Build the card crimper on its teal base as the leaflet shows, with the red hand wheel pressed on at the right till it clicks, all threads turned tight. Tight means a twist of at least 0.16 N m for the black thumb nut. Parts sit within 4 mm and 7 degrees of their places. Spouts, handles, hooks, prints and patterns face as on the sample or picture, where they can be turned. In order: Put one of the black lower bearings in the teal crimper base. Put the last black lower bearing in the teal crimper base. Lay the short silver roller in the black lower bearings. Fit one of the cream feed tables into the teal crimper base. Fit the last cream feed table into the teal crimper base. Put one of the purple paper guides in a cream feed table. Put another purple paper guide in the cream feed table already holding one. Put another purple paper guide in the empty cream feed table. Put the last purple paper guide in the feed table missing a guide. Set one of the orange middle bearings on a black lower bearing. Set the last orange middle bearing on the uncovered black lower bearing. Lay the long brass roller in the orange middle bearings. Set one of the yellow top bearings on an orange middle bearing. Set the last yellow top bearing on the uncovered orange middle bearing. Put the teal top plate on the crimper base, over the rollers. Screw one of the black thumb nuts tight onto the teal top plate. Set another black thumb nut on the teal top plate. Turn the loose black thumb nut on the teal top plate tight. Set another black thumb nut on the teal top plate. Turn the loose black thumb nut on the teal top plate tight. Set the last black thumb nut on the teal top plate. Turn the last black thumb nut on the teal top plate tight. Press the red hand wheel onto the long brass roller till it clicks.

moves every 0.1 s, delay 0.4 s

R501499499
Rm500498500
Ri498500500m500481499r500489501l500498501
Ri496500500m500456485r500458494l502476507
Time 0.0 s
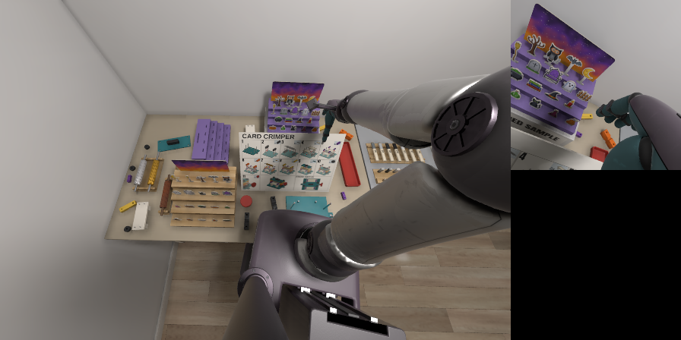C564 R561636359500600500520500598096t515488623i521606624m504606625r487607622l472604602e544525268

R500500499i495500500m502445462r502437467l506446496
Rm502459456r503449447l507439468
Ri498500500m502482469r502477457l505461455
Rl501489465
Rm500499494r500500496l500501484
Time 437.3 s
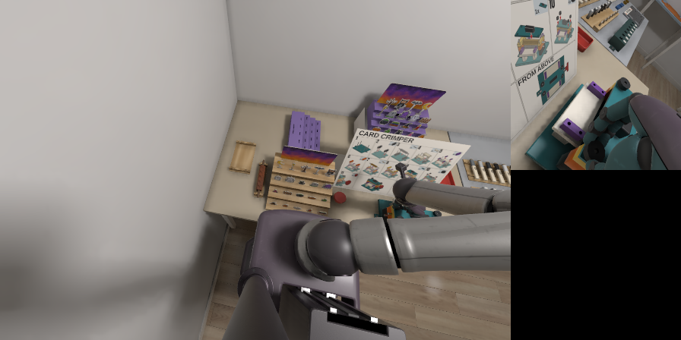C564 R645692301500600501600500493015t509533623i524559624m505565624r490543556l478542551e614563257

hold
Rt518531486i497488495
Rt514527489i497490496m500488495
Rt507511497i499496499m500495498
Rt491496500i501501500m500501500
Rt490486504i501505501m500504501
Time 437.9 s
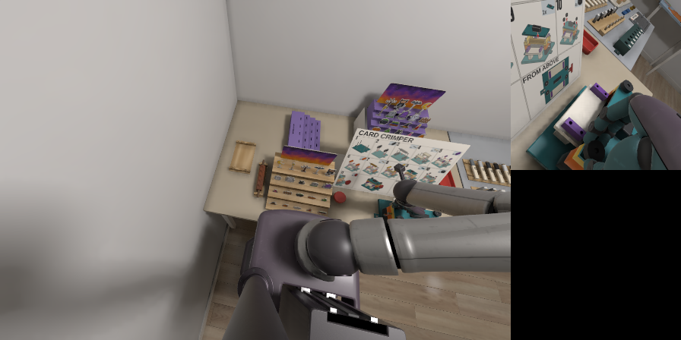C564 R645692301500600501600500496015t511532623i524560624m505565624r490543556l478542551e614563257

Rt490486503i501507501m500505501
Rt488485502i500508501m501507501r500499504l501498502
Rt494491500i500506501m501505501l500499503
Rt499496500i500504501m501500501r500498507l501498506
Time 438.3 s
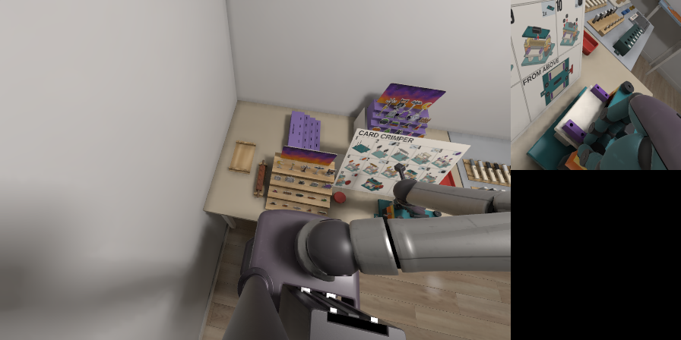C564 R645692302500600501600500496006t524540621i523558624m504565624r490543556l478542551e614563257

Rt502500500i500502500m501497500r500499504l500499504
Rt503501500
Rt502501500i500501500m501498500r500500502l500500502
Rr500500502
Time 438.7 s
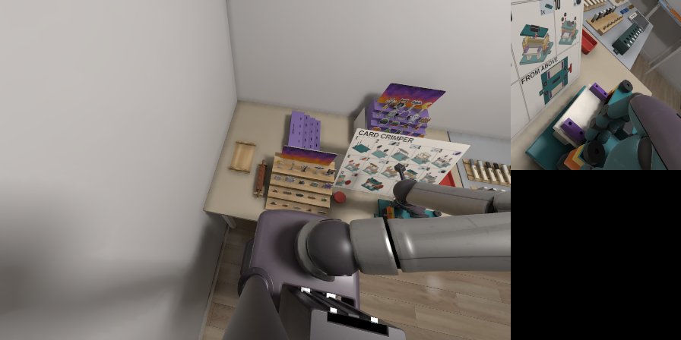C564 R645692301500600501600500495031t512524624i524567625m505572625r490542559l478541553e614563257

Rr500500502
Rr500500502l501500501
hold
R499499499
R499494499m500501500l500499501
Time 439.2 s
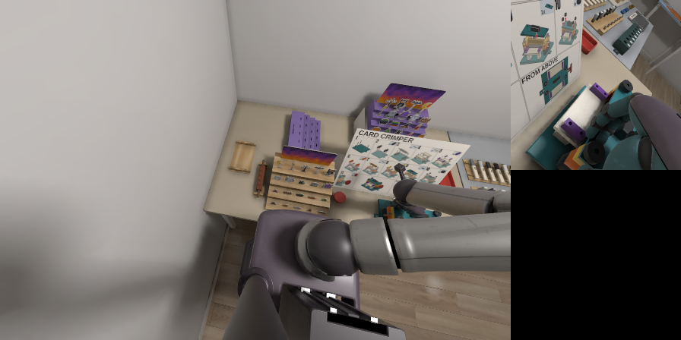C564 R645692301500600501600500495030t515524624i524569625m507569625r490541564l478540558e614563257

R499487499
R499473499
R499461499
R499459499e471465495
R499465499
R499477500
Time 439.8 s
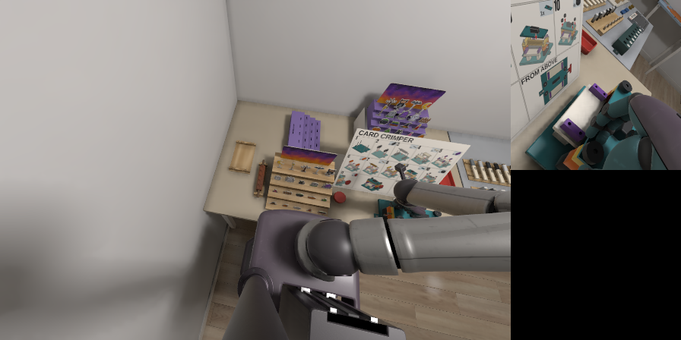C564 R645691301500600501600500495031t515524624i524569625m507570625r490540566l479539559e613562257

hold
hold
hold
hold
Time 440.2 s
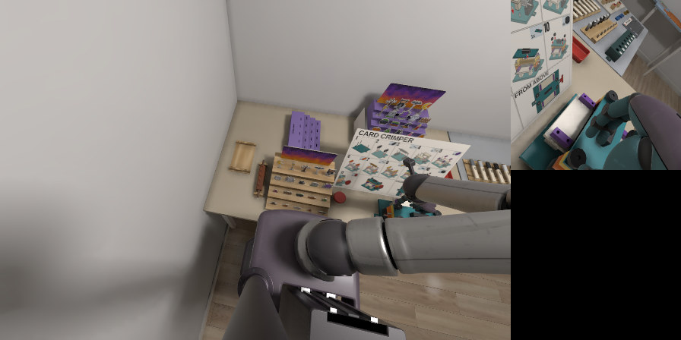C564 R645680301500600501600500495031t515524624i524569625m507570625r490540566l479539560e605552256

R499499499
B499496500
B496489500
B493478500
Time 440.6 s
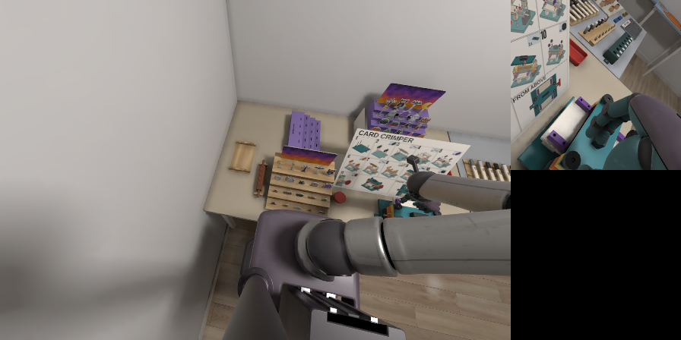C564 R645677301500600501600500495031t515524624i524569625m507570625r490540566l479539560e603550256

B489468500
B486459500
B483451500
B482445500
B480440500
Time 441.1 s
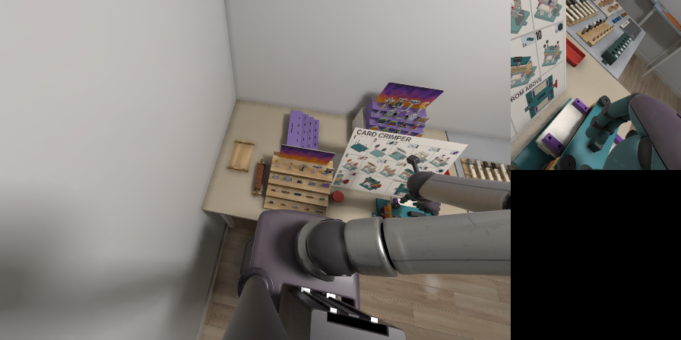C564 R646676301500600501600500495031t515524624i524569625m507570625r490540566l479539560e604549255

B479436500
B477434500
B477433500
B478434499
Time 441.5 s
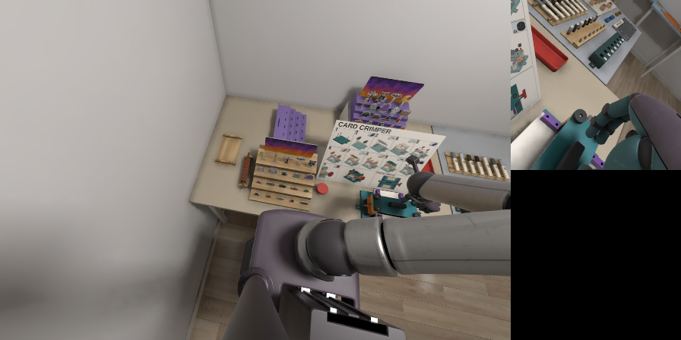C564 R645676301500600501600500495031t515524624i524569625m507570625r490540566l479539560e603549256

B479436499
B480441500
B482446500
B484452500
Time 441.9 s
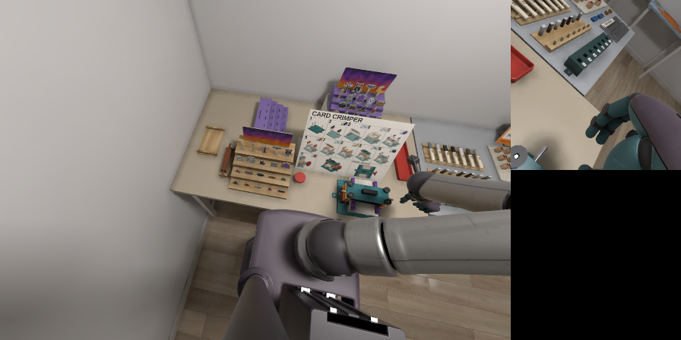C564 R645677301500600501600500495031t515524624i524569625m507570625r490540566l479539560e603550256

B486460500
B489469500
B493479500
B496488500
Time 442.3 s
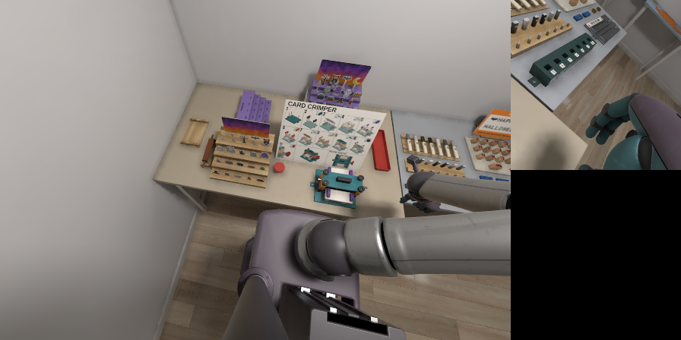C564 R645677301500600501600500495031t515524624i524569625m507570625r490540566l479539560e602550256

hold
hold
hold
hold
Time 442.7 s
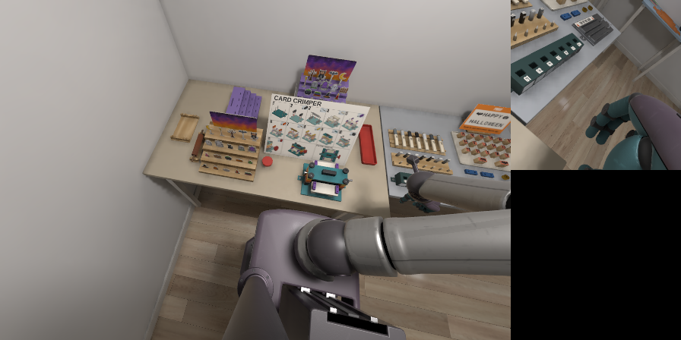C564 R644677301500600501600500495031t515524624i524569625m507570625r490540566l479539560e602549257

hold
hold
hold
hold
